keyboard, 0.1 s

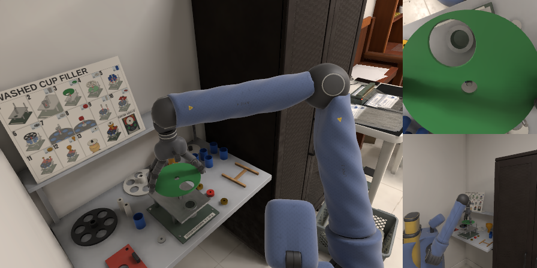R -154 651 735, 0 100 0, -94 0 -34, 152, tips 0 -98 173, 15 95 176, -15 95 175. Base. Camera 838, -5 54 84, 100 10 0

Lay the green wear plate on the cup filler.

> f2
